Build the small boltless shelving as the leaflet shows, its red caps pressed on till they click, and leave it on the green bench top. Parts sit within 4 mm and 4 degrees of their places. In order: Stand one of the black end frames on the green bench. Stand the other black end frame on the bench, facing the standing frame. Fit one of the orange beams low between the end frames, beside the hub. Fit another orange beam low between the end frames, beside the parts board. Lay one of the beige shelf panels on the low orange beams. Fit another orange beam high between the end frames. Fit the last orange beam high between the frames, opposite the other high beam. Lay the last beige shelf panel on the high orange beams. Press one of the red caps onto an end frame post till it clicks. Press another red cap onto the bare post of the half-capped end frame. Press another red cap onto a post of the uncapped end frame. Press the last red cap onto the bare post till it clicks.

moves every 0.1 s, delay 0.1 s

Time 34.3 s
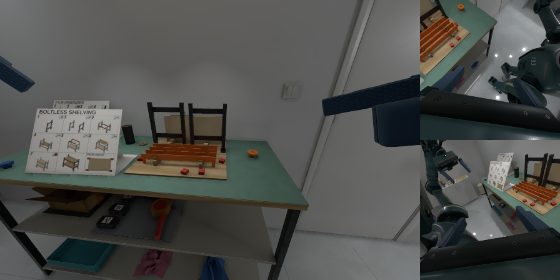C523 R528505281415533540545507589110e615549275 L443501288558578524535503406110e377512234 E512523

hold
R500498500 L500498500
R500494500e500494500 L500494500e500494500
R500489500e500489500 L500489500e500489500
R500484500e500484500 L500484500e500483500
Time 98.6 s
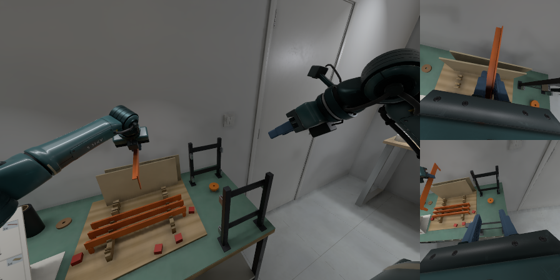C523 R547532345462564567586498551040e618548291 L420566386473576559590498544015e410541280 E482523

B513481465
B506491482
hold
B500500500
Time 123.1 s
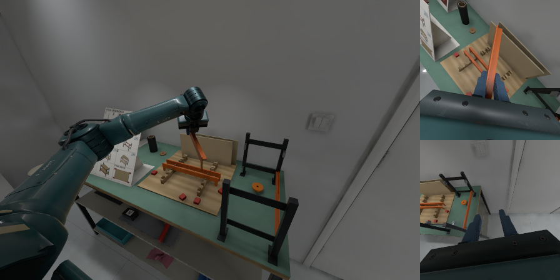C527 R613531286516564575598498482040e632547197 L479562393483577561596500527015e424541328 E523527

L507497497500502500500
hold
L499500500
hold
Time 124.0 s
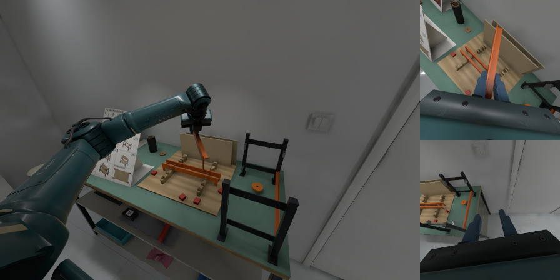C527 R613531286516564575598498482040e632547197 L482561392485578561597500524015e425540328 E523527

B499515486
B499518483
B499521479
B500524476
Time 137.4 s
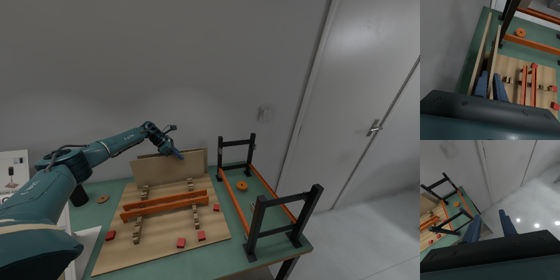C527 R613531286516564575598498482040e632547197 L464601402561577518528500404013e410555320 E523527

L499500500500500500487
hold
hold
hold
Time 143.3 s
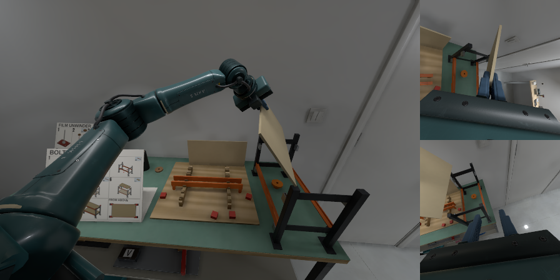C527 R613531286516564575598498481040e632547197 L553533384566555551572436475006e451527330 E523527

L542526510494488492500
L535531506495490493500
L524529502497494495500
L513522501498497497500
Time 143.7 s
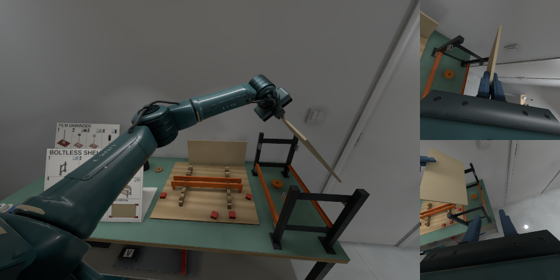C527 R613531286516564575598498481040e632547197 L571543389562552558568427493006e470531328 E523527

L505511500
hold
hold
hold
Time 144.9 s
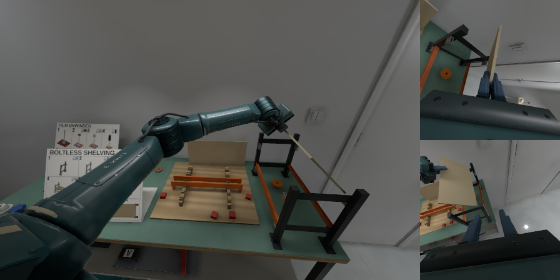C527 R613531286516564575598498482040e632547197 L575554389563550560565424494006e472537329 E523527

L501501498
L501502500498500500500
L502503501497500500500
L502504501
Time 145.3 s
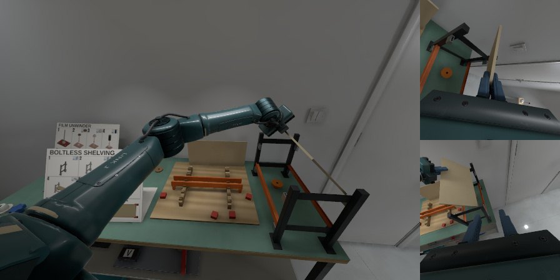C527 R613531286516564575598498482040e632547197 L575555389562551559566425496006e472537329 E523527

L501511501498500499500
L500520501
L500531501
L501538499
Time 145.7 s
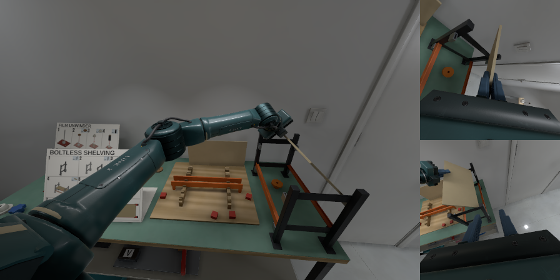C527 R613531286516564575598498482040e632547197 L576561389562552558565424497006e473539329 E523527

L500541499e498518501
L500541499e499518500
L500540499e500519499
L500538499
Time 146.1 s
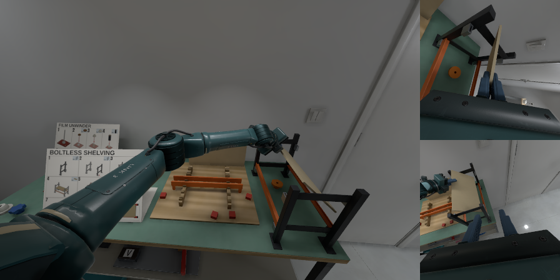C527 R613531286516564575598498482040e632547197 L576579389562552559565424497006e472547329 E523527

L500530499
L500521499500501499500
L500510499
hold
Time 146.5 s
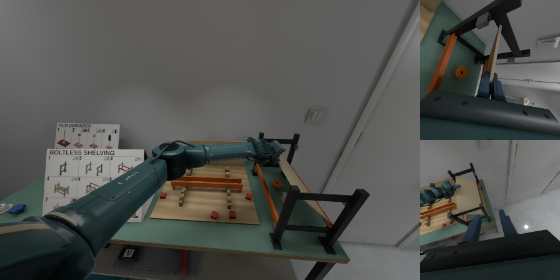C527 R613531286516564575598498482040e632547197 L576591389563551558565424496006e473554328 E523527

hold
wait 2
L500498500
hold
hold
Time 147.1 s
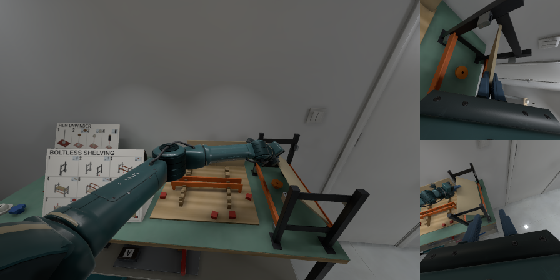C527 R613531286516564575598498482040e632547197 L576591389563551558565424496006e473555328 E523527

hold
L501503499499500500500
L502507499498500501500
L502507500497500501500
L501505502
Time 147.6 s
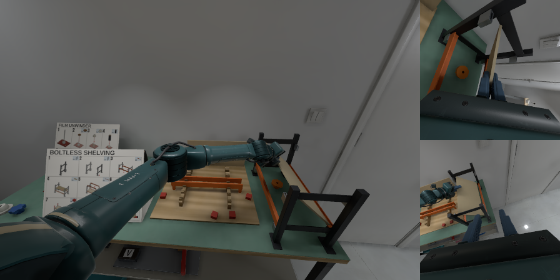C527 R613531286516564575598498482040e632547197 L577592389562553558566425497006e474555328 E523527

L500502503
L501501502499500499500
hold
L501500499501500499500
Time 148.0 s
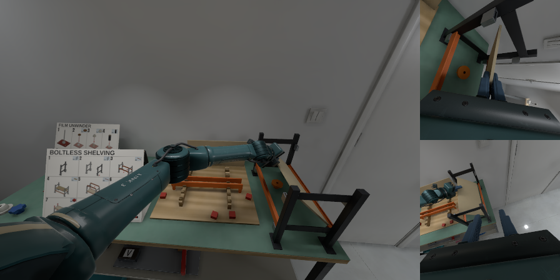C527 R613531286516564575598498482040e632547197 L577594390562554557566425498006e475556327 E523527

L501500498
L502501497501500499500
L505500497501500499500
L507500498
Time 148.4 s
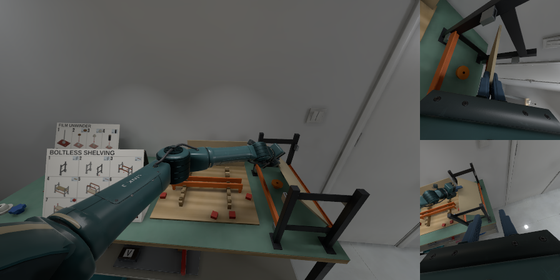C527 R613531286516564575598498482040e632547197 L578594390562552558566425497006e476557327 E523527

L507500499
L506501498
L505502499
L505503499
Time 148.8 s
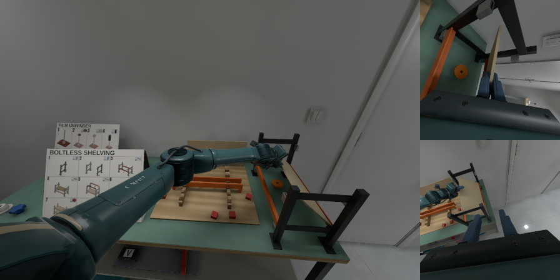C527 R613531286516564575598498482040e632547197 L581595389563552558566425496006e479557326 E523527

hold
hold
hold
L500500500500500500516
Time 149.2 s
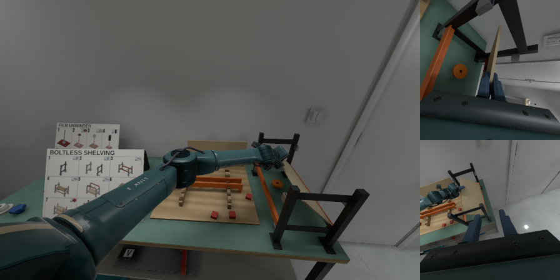C527 R613531286516564575598498482040e632547197 L582596389562552559566425496006e480558325 E523527

L499501500
L495506501
L490514501
L488519501
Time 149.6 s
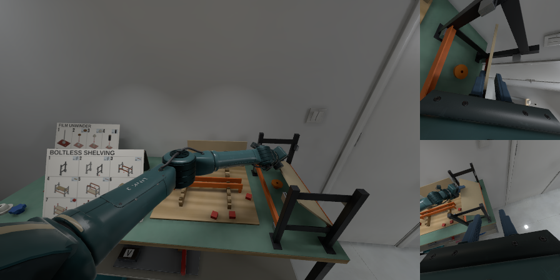C527 R613531286516564575598498482040e632547197 L580597389562552559566425496022e480558325 E523527

L487521501
L486520501e486509502
L483519501e485506504
L482518501
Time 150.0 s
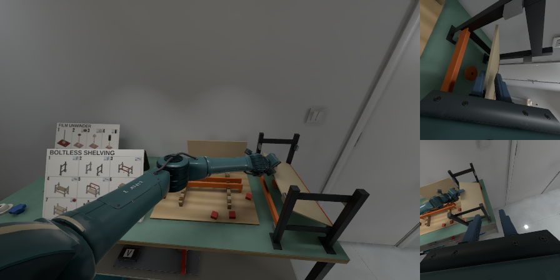C527 R613531286516564575598498482040e632547197 L575606390562552559566425496022e474563326 E523527

L483518501
L486516501
L489512501
L492505501
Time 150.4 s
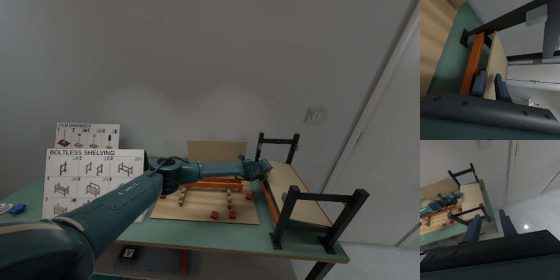C527 R613531286516564575598498482040e632547197 L568613390562552559566425496022e468566327 E523527

L494498501
L495495500
L496496500
L497497501
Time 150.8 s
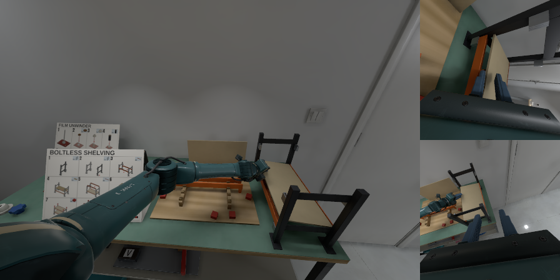C527 R613531286516564575598498482040e632547197 L566613390562552559566425496022e465567328 E523527

hold
hold
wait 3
L500501499
hold
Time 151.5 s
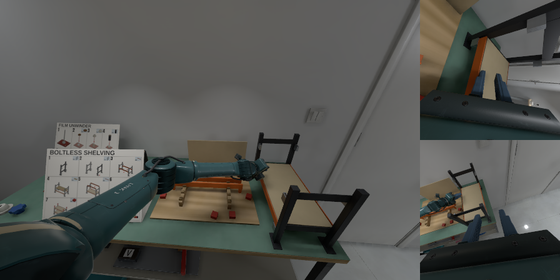C527 R613531286516564575598498482040e632547197 L565612390562552559566425496022e464567328 E523527

L500501500
hold
hold
L491493491
L480484482500500500506
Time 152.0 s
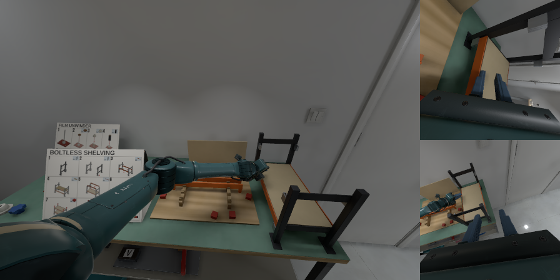C527 R613531286516564575598498482040e632547197 L565613390562552559566425496022e464567328 E523527

L470476475e457492507
L466472470500501500500e453488505
L465471468502505501500e452483503
L465471467505510503500
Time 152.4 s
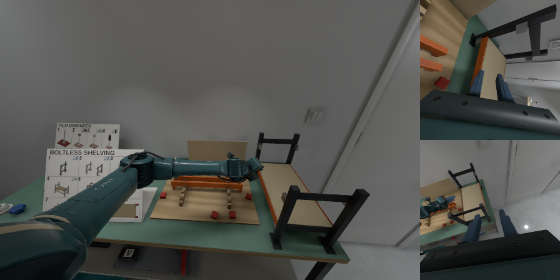C527 R613531286516564575598498482040e632547197 L553603378563552558566425495028e448564330 E523527

L467472468507513505500
L469474469508515506500
L471476471509517506500e459473492
L472479473508517506500
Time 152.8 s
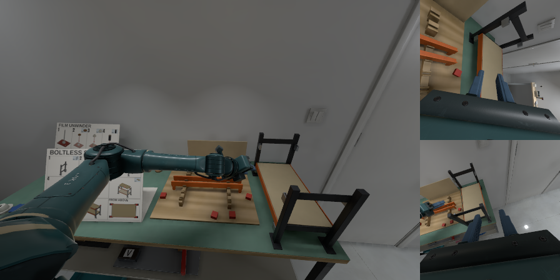C527 R613531286516564575598498482040e632547197 L539591365570550551568431474028e429556329 E523527

L473481475508517506500
L472484477508517507500
L471486479509517506500
L470490481509517506500
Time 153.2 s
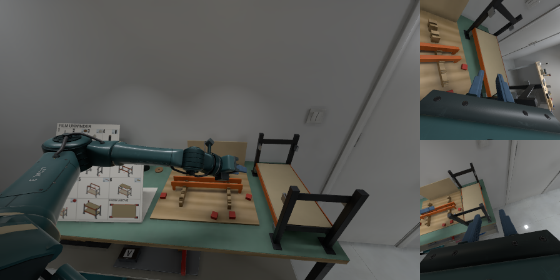C527 R613531286516564575598498482040e632547196 L528584355576551540565442451028e414546323 E523527

L469499486508518507500e471478480
L469507493508518507500e476479481
L476515502508516505500
L483520509507514505500
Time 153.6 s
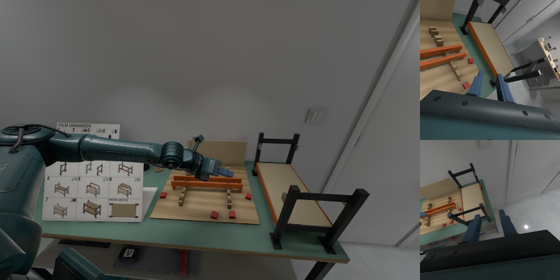C527 R613530286516564575598498482040e632547197 L515583350580554527554455429028e402537315 E523527

L487525513507514506500e497514500
L488527516508516506500
L487528518509517506500
L487527520509518505500
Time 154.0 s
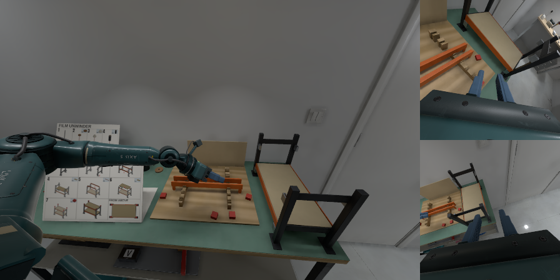C527 R613531286516564575598498482040e632547197 L510595356580558516541467415028e401542315 E523527

L486526522509518505500
L485526525509517505500
L483525529509516506500
L482524532509517506500
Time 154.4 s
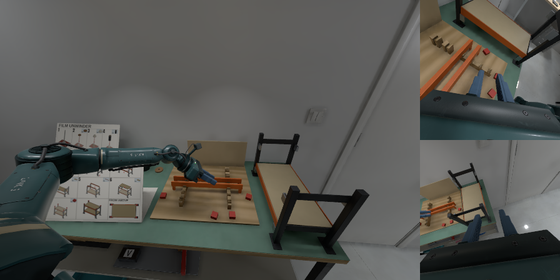C527 R613531286516564575598498482040e632547197 L503606366578563504521481404028e404551317 E523527

L481523536509516506500
L481524538508515505500
L488523531506511504500
L498521519504507503500
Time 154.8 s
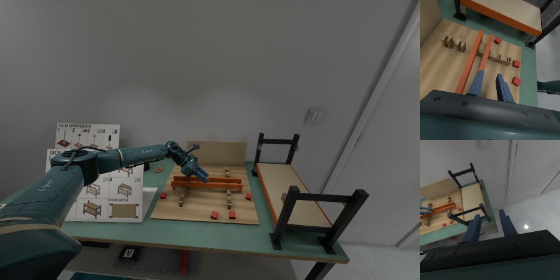C527 R613531286516564575598498482040e632547197 L495616380573569495499493400028e414557322 E523527

L504514508
hold
L500501501
hold
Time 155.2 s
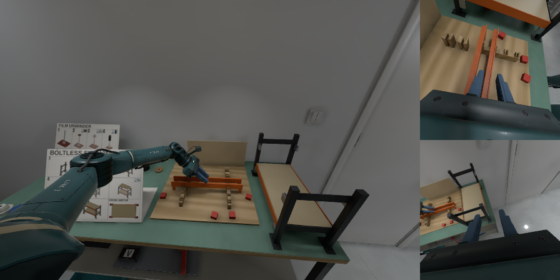C527 R613531286516564575598498482040e632547197 L496620383571570494495496400028e421560325 E523527

hold
hold
L508507500499500500500
L515514499498500499500
L520519498
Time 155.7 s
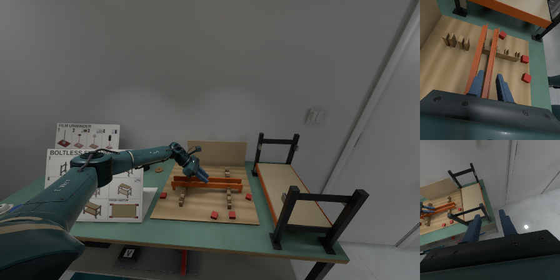C527 R613531286516564575598498482040e632547197 L497621384571570494496495400028e422561325 E523527

L519518498499500500500
L516515498
L512511498
L506506499
